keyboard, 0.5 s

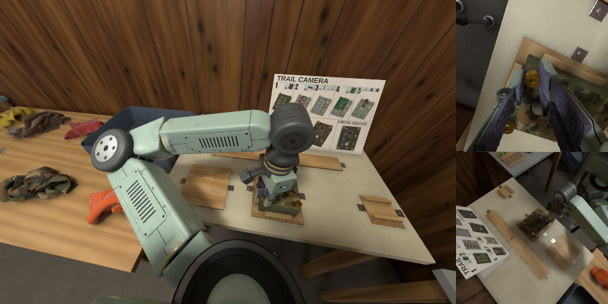R 110 407 216, 0 100 0, -24 0 97, 18. Base. Camera 490, 0 71 70, 100 0 0

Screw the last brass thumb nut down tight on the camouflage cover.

> q50 z15
